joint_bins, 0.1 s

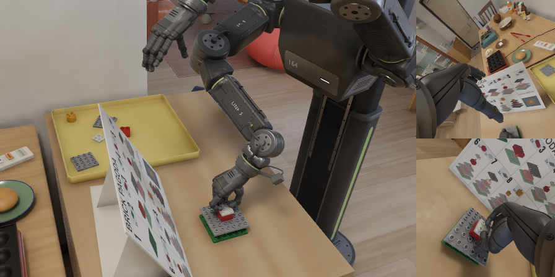R joints 82 -6 -113 82 49 -81 116, 491 105 55, 0 -1 -100, 97 -26 0, 7, tips 14 25 90, 15 52 91, 6 36 58, -8 34 52, -18 33 47. L joints 133 2 -115 75 -78 68 -110, 564 -62 413, 0 0 -100, -100 0 0, 81, tips 13 10 103, 18 -89 104, 3 -90 105, -11 -90 102, -24 -88 86. Torso joints 682. Base. Camera 1047 652 828, -53 -61 -58, -79 61 8

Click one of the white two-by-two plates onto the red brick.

128 128 128 127 128 128 128 14 128 128 128 128 128 128 128 128 128 128 128 128 128 128 128 128 128 128 128 128 128 128 255 128 128 128 128 128 128 128 128 128 128 128 128 128 128 128 128 128 128 128
